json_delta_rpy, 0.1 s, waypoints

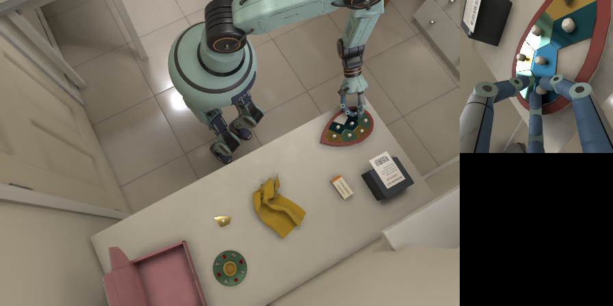R 448 209 796, 66 -40 -64, -56 30 -77, 15, tips 0 -19 147, 13 6 146, -12 6 146. Base. Camera 365 -456 1933, -16 20 -97, 78 63 0

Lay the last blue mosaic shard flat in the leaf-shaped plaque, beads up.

{"arm": {"position": {"x": -0.1, "y": -0.1, "z": -0.1}, "rotation": {"roll": 0.1, "pitch": -0.5, "yaw": 0.0}, "grip": 0.14, "thumb": {"thumb_x": 0.0, "thumb_y": 0.6, "thumb_z": -0.6}, "index": {"index_x": 3.0, "index_y": 2.0, "index_z": 0.0}, "middle": {"middle_x": -3.0, "middle_y": 2.0, "middle_z": 0.0}}, "base": {"forward": -0.1, "left": 0.0, "turn_left": 0.0}}
